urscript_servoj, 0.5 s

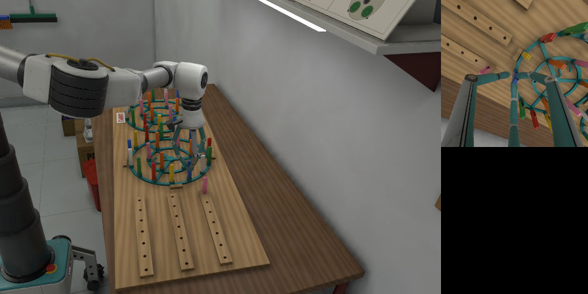R joints 81 37 -98 94 81 -78 -35, 612 -180 87, 0 -2 -100, -4 100 -2, 16, tips 0 -20 199, 11 5 199, -10 4 199. Torso joints 489. Base. Camera 436 -1111 769, 24 81 -54, 97 -24 7
servoj([1.4172, 0.6510, -1.7127, 1.6331, 1.4168, -1.3632, -0.6035])
rq_move(232)
set_thumb([0.000, -0.020, 0.199])
set_index([0.011, 0.005, 0.199])
set_middle([-0.010, 0.004, 0.199])
set_torso([0.489])
set_base([0.000, 0.000, 0.0000])

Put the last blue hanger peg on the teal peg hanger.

servoj([1.4124, 0.6498, -1.7177, 1.6308, 1.4124, -1.3547, -0.6022])
rq_move(229)
set_thumb([0.000, -0.021, 0.199])
set_middle([-0.011, 0.004, 0.199])
set_torso([0.490])
